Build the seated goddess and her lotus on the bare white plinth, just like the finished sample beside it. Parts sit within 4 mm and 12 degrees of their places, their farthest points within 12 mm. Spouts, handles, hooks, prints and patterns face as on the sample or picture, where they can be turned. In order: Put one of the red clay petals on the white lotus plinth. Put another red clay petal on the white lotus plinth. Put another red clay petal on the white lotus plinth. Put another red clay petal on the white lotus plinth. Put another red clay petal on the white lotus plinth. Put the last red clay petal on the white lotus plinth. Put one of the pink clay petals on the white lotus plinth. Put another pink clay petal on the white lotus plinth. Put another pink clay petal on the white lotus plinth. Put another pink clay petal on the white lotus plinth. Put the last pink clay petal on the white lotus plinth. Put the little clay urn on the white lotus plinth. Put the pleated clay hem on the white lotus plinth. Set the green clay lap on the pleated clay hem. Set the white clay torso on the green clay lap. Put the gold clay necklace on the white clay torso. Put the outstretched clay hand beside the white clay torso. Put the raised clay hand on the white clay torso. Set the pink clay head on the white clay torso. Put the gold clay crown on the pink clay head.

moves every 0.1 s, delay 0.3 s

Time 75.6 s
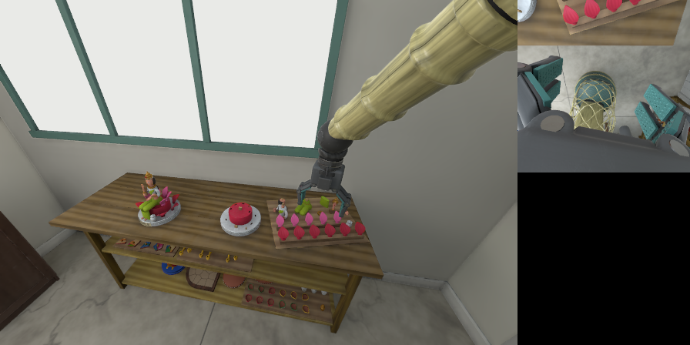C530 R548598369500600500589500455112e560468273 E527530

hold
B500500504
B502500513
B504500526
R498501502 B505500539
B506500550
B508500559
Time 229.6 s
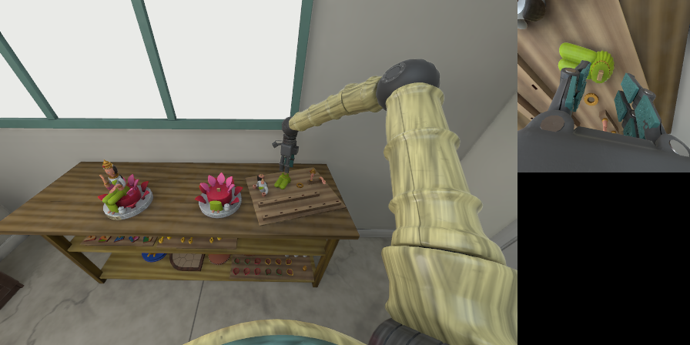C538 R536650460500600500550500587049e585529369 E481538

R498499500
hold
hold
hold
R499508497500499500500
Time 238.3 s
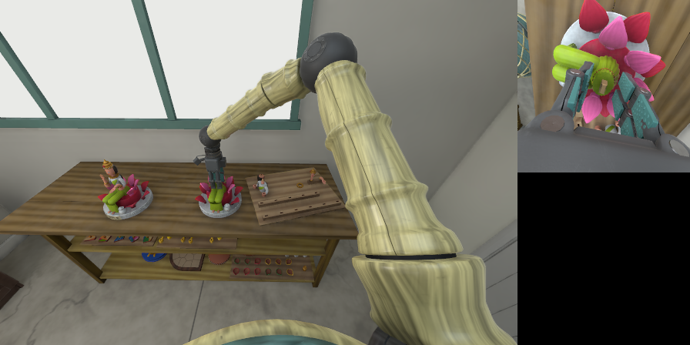C538 R451640419499600499506501600041e538515366 E481538

R560507522500510500500e541502502
R562514523500511499500e537506502
R558514521500510499500e533506501
R551512519500509499500e528506501
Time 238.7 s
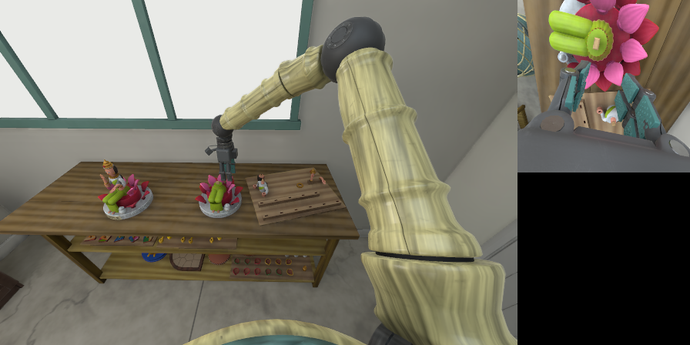C538 R466635425499600499515501599050e549512365 E481538

R544511516501508499500e523506501
R534511512501506499500
R523510508500504499500
R514507505
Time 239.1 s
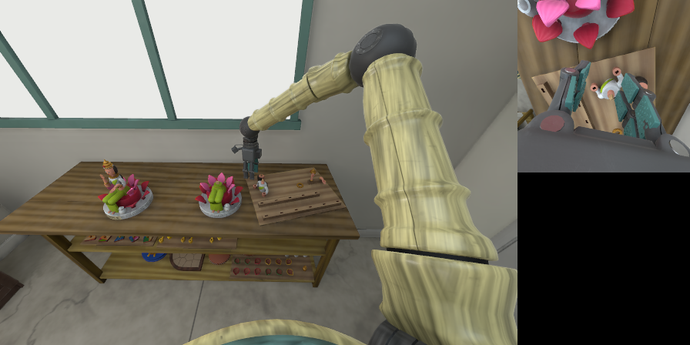C538 R491640434499600499530501595050e564515366 E481538

R508505503500501500500
R504502502
hold
hold
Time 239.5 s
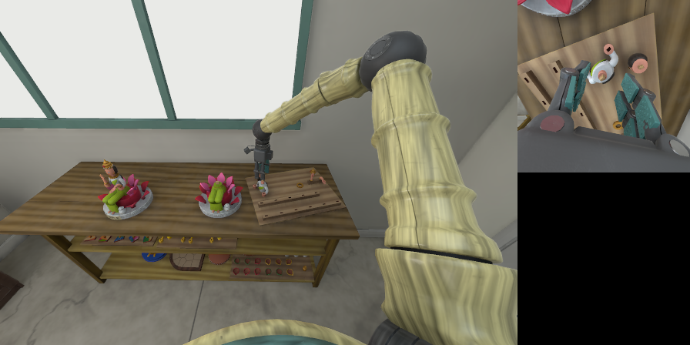C538 R503645438500600499536501593050e570517367 E481538

hold
R499500499
hold
R499500499
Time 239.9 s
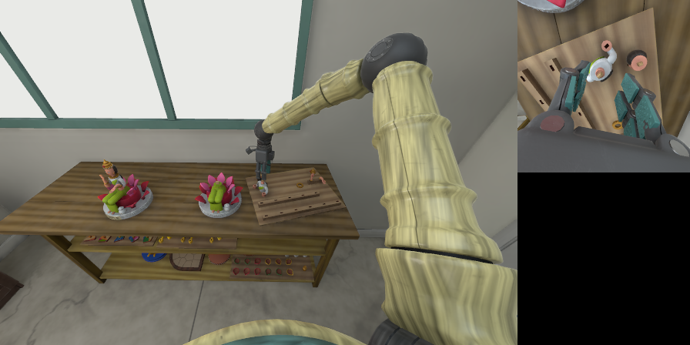C538 R504645439500600499537501593050e570518367 E481538

hold
R499499499
hold
hold
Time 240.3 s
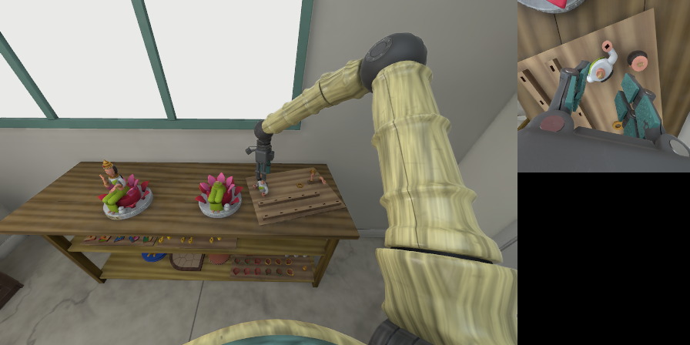C538 R504645439500600499537501593050e570518367 E481538

R499508498500500499484
R498516496
R498520497501500500500
R499519498
R500516498
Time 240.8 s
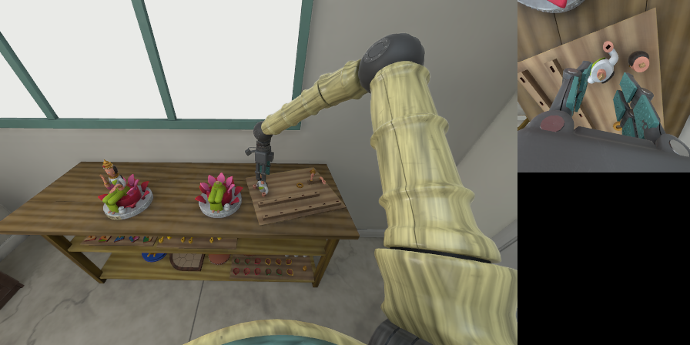C538 R503648438500600499537500593036e569518367 E481538

R500512499
hold
R499501500
R499499500500500500472
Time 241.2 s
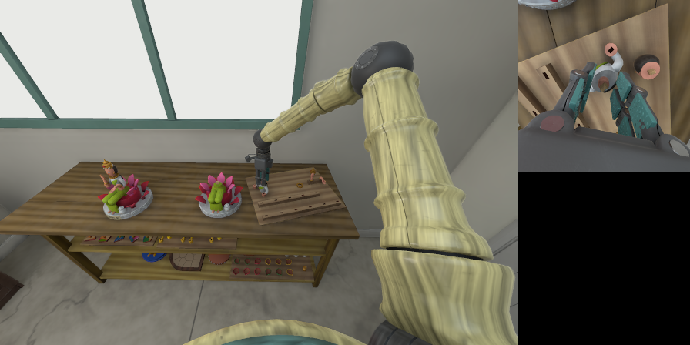C538 R503656437500600500537500593034e567522369 E481538

hold
hold
hold
hold
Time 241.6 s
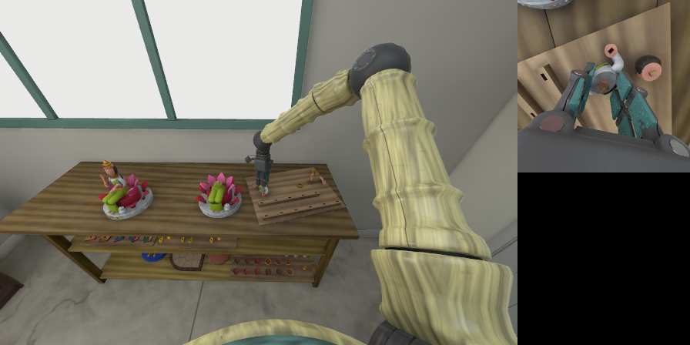C538 R503656438500600500537500593020e567522370 E481538

hold
hold
hold
R501499500
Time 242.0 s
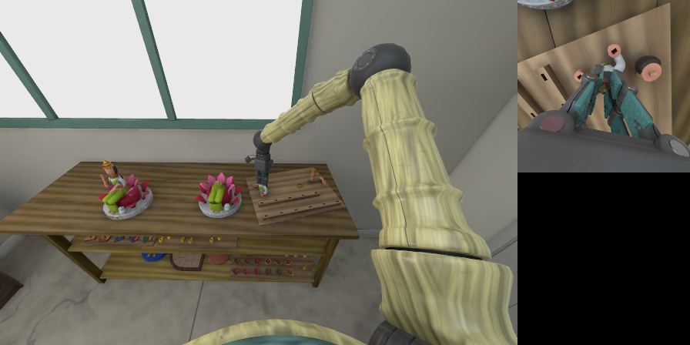C538 R503656438500600500537500593013e567522370 E481538

hold
R500499500
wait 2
R498489499
R495477498500498500500e505490494
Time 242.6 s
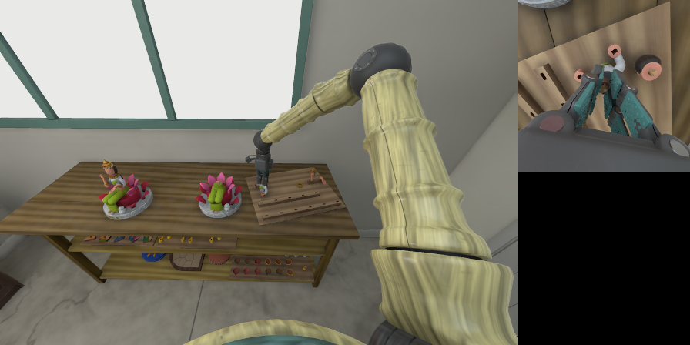C538 R503656438500600500537500593013e567522370 E481538

R486464495500494500500e503484491
R477458491500490500500e498481490
R468455489500486500500e494481490
R463455487500484500500e491483491
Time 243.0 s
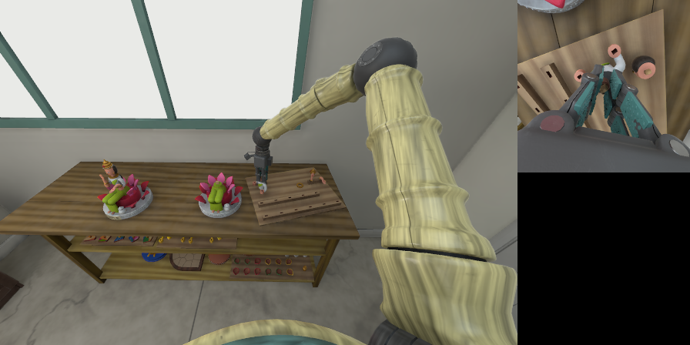C538 R502650437500600500534500594013e568520368 E481538

R458458486500482500500e487486493
R454463484499479500500e484490496
R450474483499477500500e479496499
R447483482500476501500e474500502
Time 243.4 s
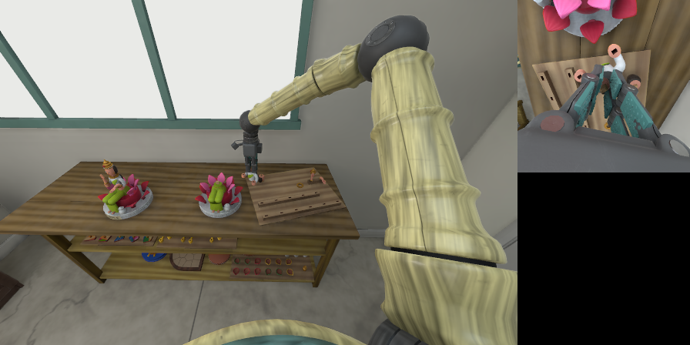C538 R485629431500600501510499600013e564510363 E481538

R451490483500478501500e475503503
R458491485500482500500e478503503
R468496488500486500500
R476500491500489501500
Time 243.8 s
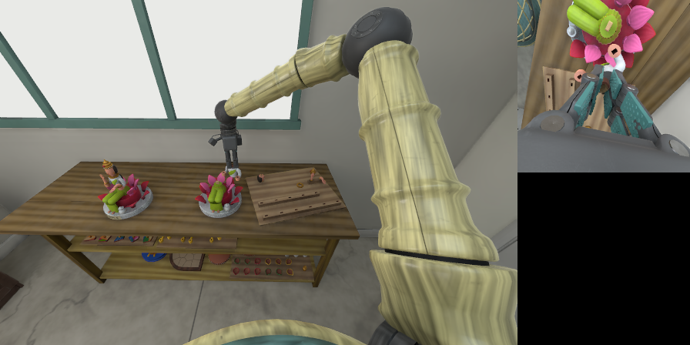C538 R466620424500600500479500598013e556509363 E481538

R483504494500492501500
R489506496500495500500
R494507498
R496506499500499500500
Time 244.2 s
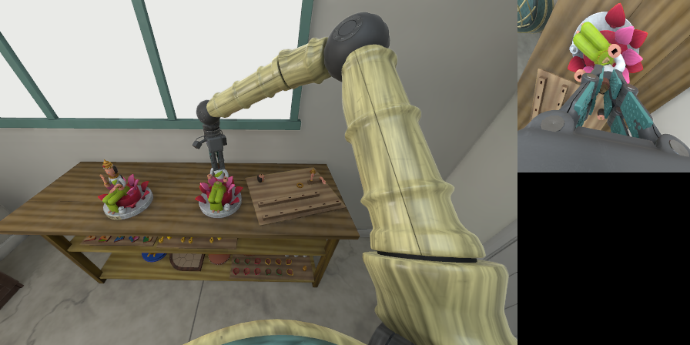C538 R453620419500600500459500591013e548510364 E481538

R498503499500499501500
hold
hold
hold
